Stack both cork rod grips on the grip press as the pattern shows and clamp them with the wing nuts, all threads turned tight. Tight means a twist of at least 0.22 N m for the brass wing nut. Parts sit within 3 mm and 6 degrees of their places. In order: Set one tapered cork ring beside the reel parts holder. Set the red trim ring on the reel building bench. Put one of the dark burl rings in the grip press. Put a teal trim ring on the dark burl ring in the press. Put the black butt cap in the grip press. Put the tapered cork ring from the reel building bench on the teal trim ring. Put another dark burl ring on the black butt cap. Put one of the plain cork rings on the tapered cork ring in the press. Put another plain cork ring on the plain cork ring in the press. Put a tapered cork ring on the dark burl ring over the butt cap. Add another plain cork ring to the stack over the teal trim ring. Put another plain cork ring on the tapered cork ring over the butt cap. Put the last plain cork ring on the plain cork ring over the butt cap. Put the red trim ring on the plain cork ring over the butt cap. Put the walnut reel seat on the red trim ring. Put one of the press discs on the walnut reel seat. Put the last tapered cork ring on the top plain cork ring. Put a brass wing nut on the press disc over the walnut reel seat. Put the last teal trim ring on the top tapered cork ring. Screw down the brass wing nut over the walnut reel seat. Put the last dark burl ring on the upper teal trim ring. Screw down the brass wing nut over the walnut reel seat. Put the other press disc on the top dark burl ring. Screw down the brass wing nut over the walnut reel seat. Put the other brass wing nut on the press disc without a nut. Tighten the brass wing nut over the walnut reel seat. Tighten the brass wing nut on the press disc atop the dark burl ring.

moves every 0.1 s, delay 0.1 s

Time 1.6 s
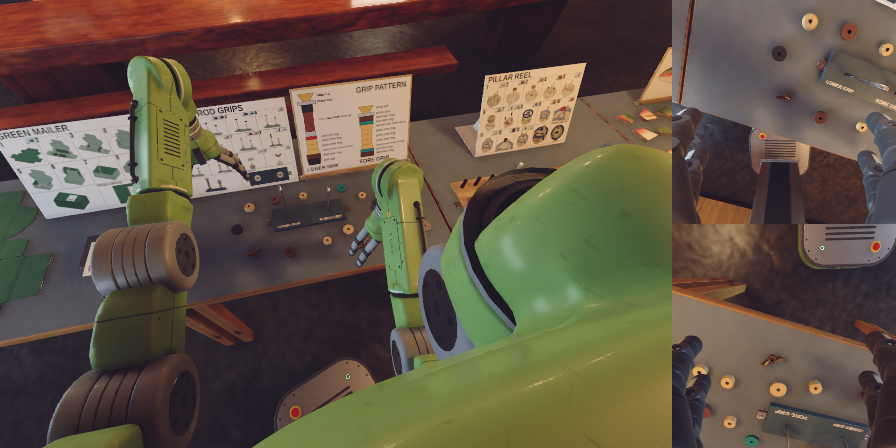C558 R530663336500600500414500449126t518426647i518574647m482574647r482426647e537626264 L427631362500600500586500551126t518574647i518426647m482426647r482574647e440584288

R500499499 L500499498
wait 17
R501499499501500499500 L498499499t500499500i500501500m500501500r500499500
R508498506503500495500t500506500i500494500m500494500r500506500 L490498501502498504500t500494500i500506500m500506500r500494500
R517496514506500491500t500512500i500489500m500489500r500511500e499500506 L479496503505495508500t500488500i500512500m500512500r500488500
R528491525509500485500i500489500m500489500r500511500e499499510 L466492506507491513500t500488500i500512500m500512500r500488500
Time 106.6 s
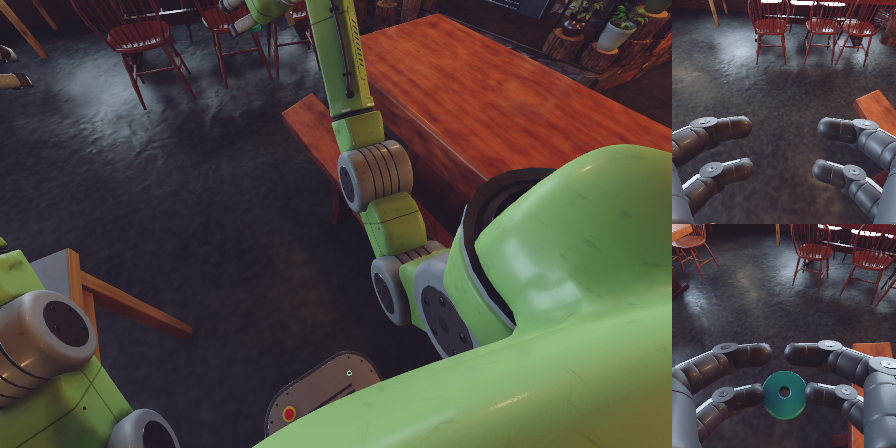C558 R455563412435550557566500575008t518484628i518508627m482524630r482477630e517582322 L363563357470551581593500536046t518531631i518469631m482469631r482531631e420578258

B524500500
B512500501
hold
B500500500
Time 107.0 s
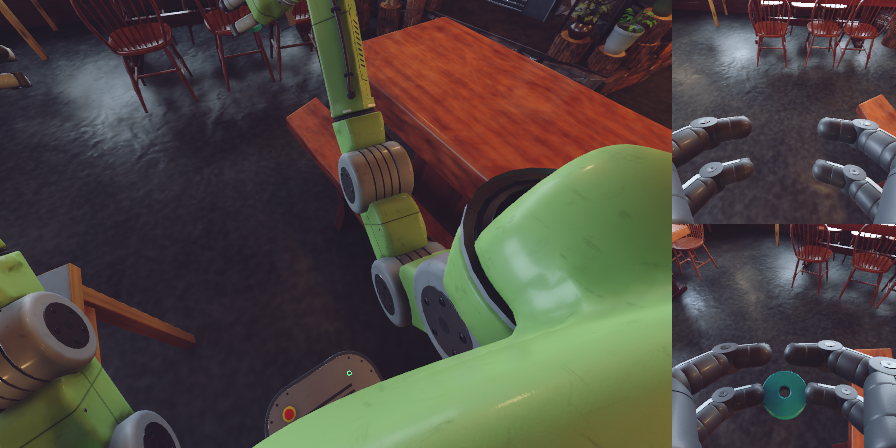C558 R456563411435550557566500575008t518484628i518508627m482524630r482477630e517582321 L363562357470551581593500536046t518531631i518469631m482469631r482531631e420578257

B501500500
B502500500
B503500500
B504500500
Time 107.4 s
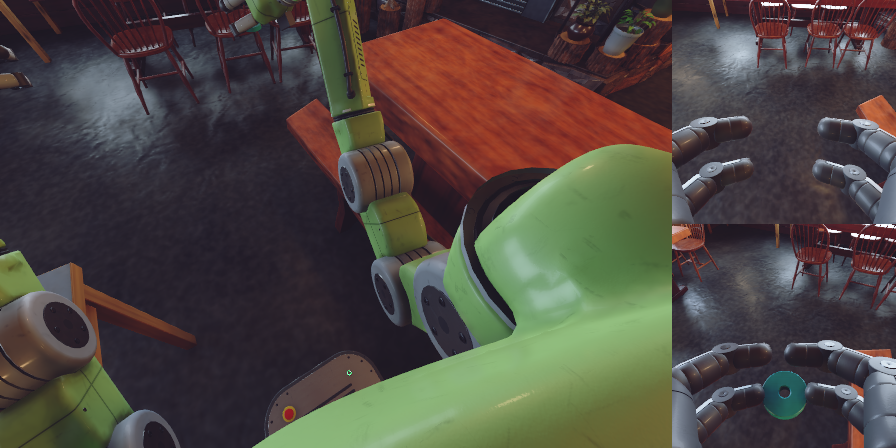C558 R455562412435550557566500575008t518484628i518508627m482524630r482477630e516583324 L363562357469550581593500536046t518531631i518469631m482469631r482531631e419578259

B505500500
B505500500
B505500500
B505500500
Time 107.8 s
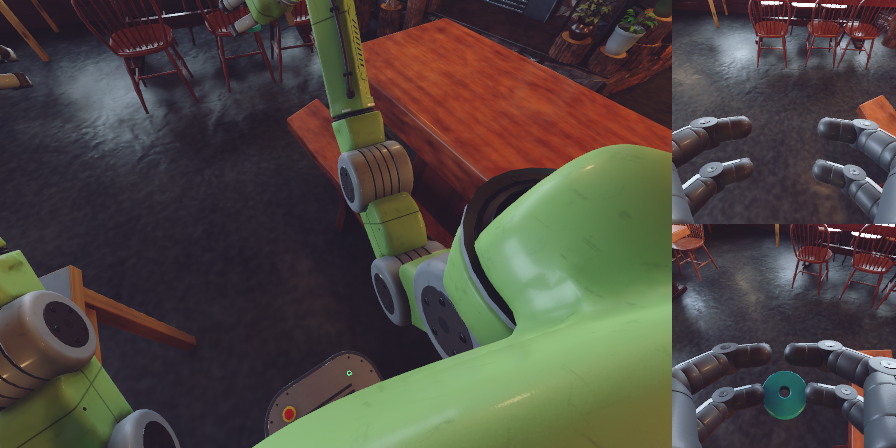C558 R455562412435550557566500575008t518484628i518508627m482524630r482477630e517582322 L363562357469551581593500536046t518531631i518469631m482469631r482531631e420578258

B506500500
B507500500
B508500500
B508500500
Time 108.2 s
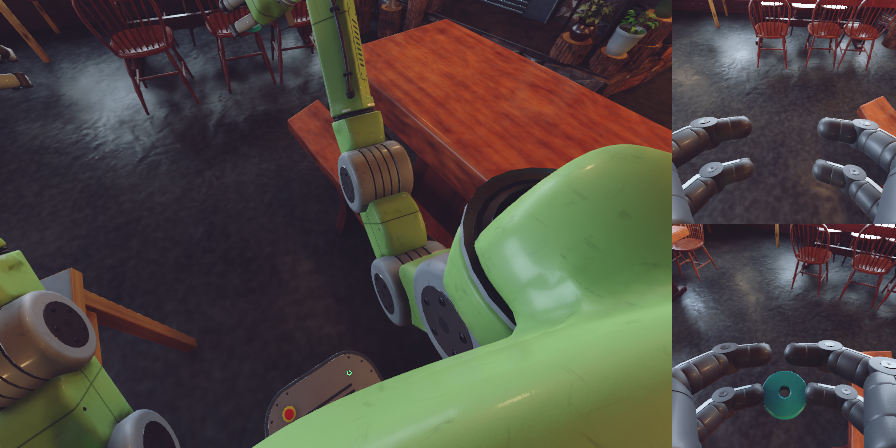C558 R455562412435550557566500575008t518484628i518508627m482524630r482477630e516583323 L363562357469551581593500536046t518531631i518469631m482469631r482531631e419578259

B509500500
B509500500
B510500500
B510500500
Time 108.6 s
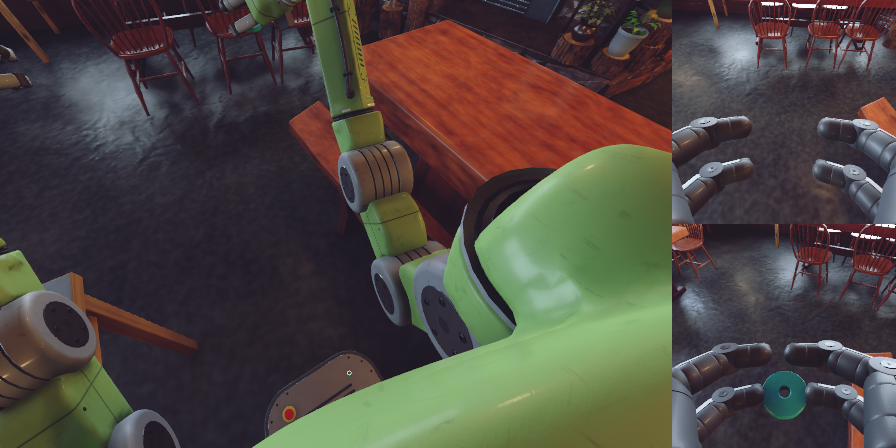C558 R455562412435550557566500575008t518484628i518508627m482524630r482477630e516583323 L363562357469550581593500536046t518531631i518469631m482469631r482531631e419578259

B510500500
B510500500
B511500501
B511500501
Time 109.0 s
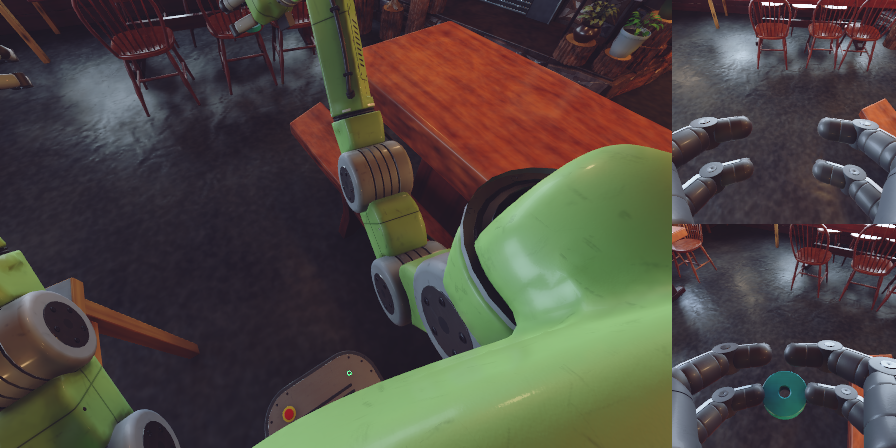C558 R455562412435550557566500575008t518484628i518508627m482524630r482477630e517582323 L363562357469551581593500536046t518531631i518469631m482469631r482531631e419578258

B511500500
B511500500
B512500500
B512500500
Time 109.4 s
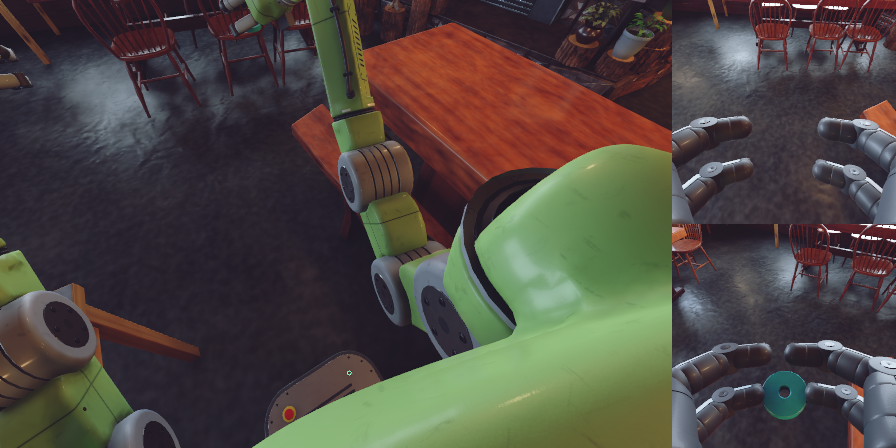C558 R455562412435550557566500575008t518484628i518508627m482524630r482477630e516583323 L363562357469551581593500536046t518531631i518469631m482469631r482531631e419578259

B512500500
B512500500
B512500500
B511500500
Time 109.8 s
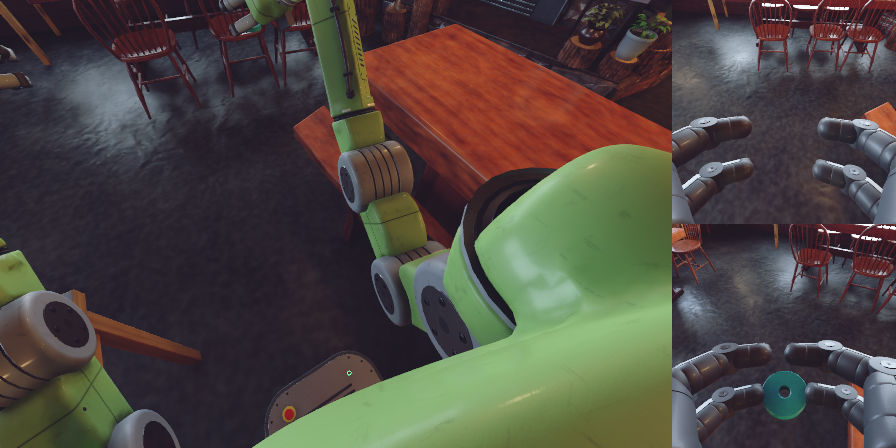C558 R455562412435550557566500575008t518484628i518508627m482524630r482477630e516583323 L363562357469551581593500536046t518531631i518469631m482469631r482531631e419578259

B511500500
B511500500
B512500500
B511500501
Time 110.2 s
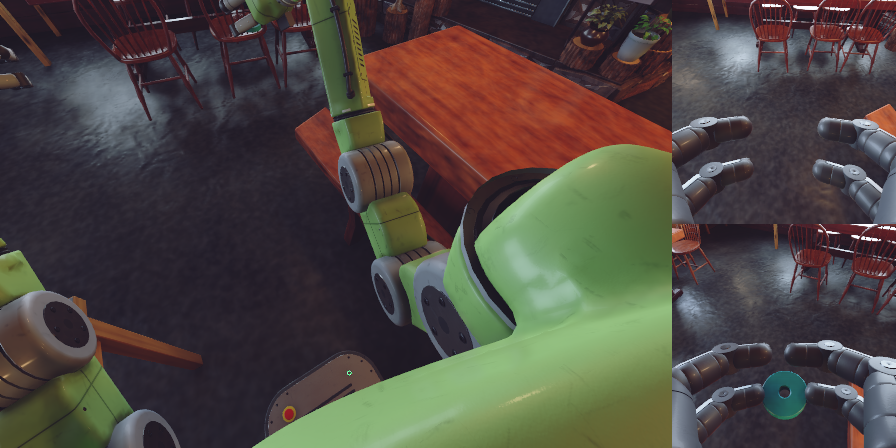C558 R455562412435550557566500575008t518484628i518508627m482524630r482477630e516583323 L363562357469551581593500536046t518531631i518469631m482469631r482531631e419578259

B511500501
B510500500
B510500500
B510500500
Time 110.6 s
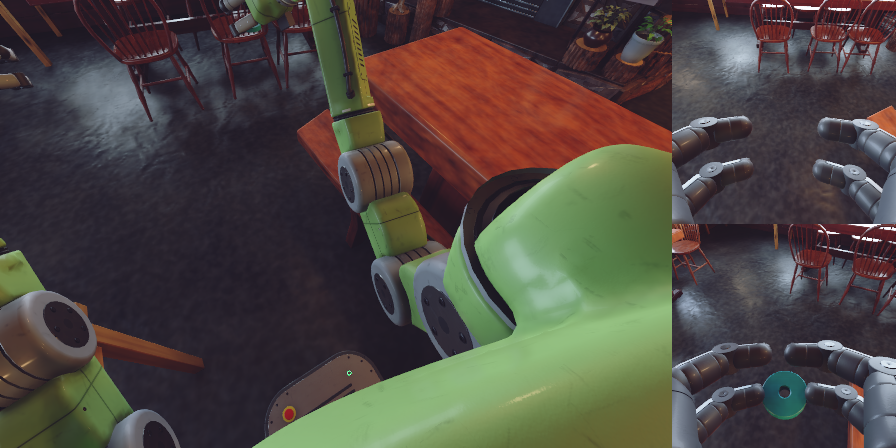C558 R455562412435550557566500575008t518484628i518508627m482524630r482477630e517582323 L363562357469551581593500536046t518531631i518469631m482469631r482531631e420578258

B510500500
B509500500
B508500500
B508500500
